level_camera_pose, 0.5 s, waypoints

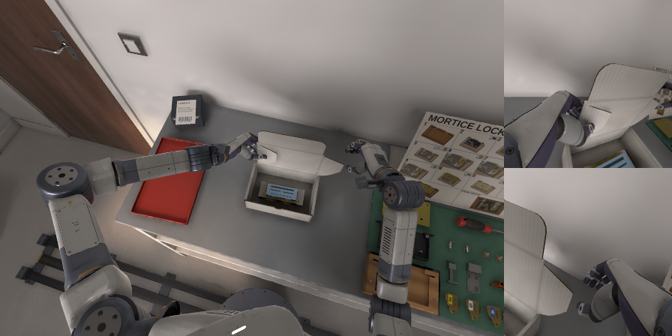R 276 779 404, -33 87 36, 11 -34 93, 37, tips 15 21 125, 21 73 126, 4 73 125, -13 74 122, -27 76 110. L 10 791 430, 78 60 -19, -28 6 -96, 1, tips 15 -43 122, 21 -59 124, 4 -58 123, -12 -57 122, -27 -58 110. Base. Camera 946, -3 90 44, 100 4 0
R569695351467587536511466593037t500500500i500500500m500500500r500500500l500500500 L502698357578560481472506404001t500500500i500500500m500500500r500500500l500500500 B500500500

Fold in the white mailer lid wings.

R565695354481583552518450585043t500497500i500503500m500503500r500503500l500503499 L503698357578560481472506404000t505473486i498521490m500508496r500503499
